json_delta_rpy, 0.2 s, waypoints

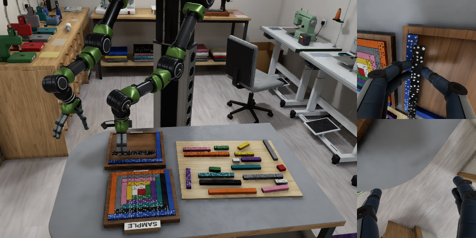R 685 -99 97, 20 2 -98, 96 -22 19, 126, tips 0 -75 146, 12 74 147, -12 74 147. L 656 154 62, 29 19 -94, -79 -50 -35, 15, tips 0 16 145, 12 -15 147, -12 -16 147. Base. Camera 1437 773 828, -77 -36 -52, -45 89 4

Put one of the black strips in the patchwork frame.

{"right": {"position": {"x": 0.1, "y": -0.2, "z": -0.1}}, "left": {"position": {"x": 3.4, "y": -2.3, "z": -16.8}, "rotation": {"roll": 0.7, "pitch": -0.1, "yaw": 0.7}, "grip": 0.00, "thumb": {"thumb_x": 0.0, "thumb_y": -8.3, "thumb_z": -3.1}, "index": {"index_x": 0.0, "index_y": 8.2, "index_z": -2.9}, "middle": {"middle_x": 0.0, "middle_y": 8.1, "middle_z": -3.0}}, "base": {"forward": 0.1, "left": 0.0, "turn_left": 0.0}}
